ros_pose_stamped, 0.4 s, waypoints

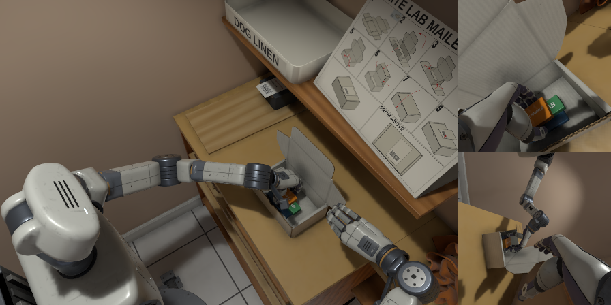R 613 -249 1010, 51 54 -67, -47 83 31, 94, tips 15 -8 124, 21 101 126, 4 101 125, -13 102 122, -28 101 104. L 616 -20 849, -1 0 -100, -100 8 1, 54, tips 15 -11 124, 21 -80 126, 4 -80 125, -13 -80 122, -28 -77 110. Base. Camera 189 -404 1894, 30 50 -81, 79 -60 -8
right_pose: {position: {x: 0.6132, y: -0.2493, z: 1.0100}, orientation: {x: -0.175, y: 0.897, z: 0.238, w: 0.329}}
right_gripper: {position: 0.0939}
right_thumb: {thumb_x: 0.0151, thumb_y: -0.0078, thumb_z: 0.1244}
right_index: {index_x: 0.0214, index_y: 0.1008, index_z: 0.1257}
right_middle: {middle_x: 0.0038, middle_y: 0.1014, middle_z: 0.1255}
right_ring: {ring_x: -0.0127, ring_y: 0.1015, ring_z: 0.1217}
right_little: {little_x: -0.0276, little_y: 0.1009, little_z: 0.1042}
left_pose: {position: {x: 0.6155, y: -0.0196, z: 0.8486}, orientation: {x: 0.677, y: -0.736, z: -0.003, w: 0.002}}
left_gripper: {position: 0.0542}
left_thumb: {thumb_x: 0.0152, thumb_y: -0.0107, thumb_z: 0.1244}
left_index: {index_x: 0.0213, index_y: -0.0798, index_z: 0.1256}
left_middle: {middle_x: 0.0038, middle_y: -0.0801, middle_z: 0.1250}
left_ring: {ring_x: -0.0129, ring_y: -0.0796, ring_z: 0.1219}
left_little: {little_x: -0.0277, little_y: -0.0766, little_z: 0.1095}
base: {forward: 0.0000, left: 0.0000, turn_left: 0.000}

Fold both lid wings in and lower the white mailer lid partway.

right_pose: {position: {x: 0.6139, y: -0.2494, z: 1.0101}, orientation: {x: -0.175, y: 0.897, z: 0.238, w: 0.329}}
right_gripper: {position: 0.0928}
right_thumb: {thumb_x: 0.0154, thumb_y: -0.0071, thumb_z: 0.1246}
right_index: {index_x: 0.0214, index_y: 0.1007, index_z: 0.1257}
right_middle: {middle_x: 0.0039, middle_y: 0.1016, middle_z: 0.1255}
right_ring: {ring_x: -0.0126, ring_y: 0.1016, ring_z: 0.1217}
right_little: {little_x: -0.0284, little_y: 0.1008, little_z: 0.1041}
left_pose: {position: {x: 0.6150, y: -0.0184, z: 0.8698}, orientation: {x: 0.673, y: -0.739, z: -0.001, w: 0.000}}
left_gripper: {position: 0.0546}
left_thumb: {thumb_x: 0.0153, thumb_y: -0.0119, thumb_z: 0.1239}
left_index: {index_x: 0.0213, index_y: -0.0812, index_z: 0.1256}
left_middle: {middle_x: 0.0038, middle_y: -0.0804, middle_z: 0.1250}
left_ring: {ring_x: -0.0129, ring_y: -0.0813, ring_z: 0.1219}
left_little: {little_x: -0.0277, little_y: -0.0848, little_z: 0.1096}
base: {forward: -0.0002, left: -0.0006, turn_left: -0.001}
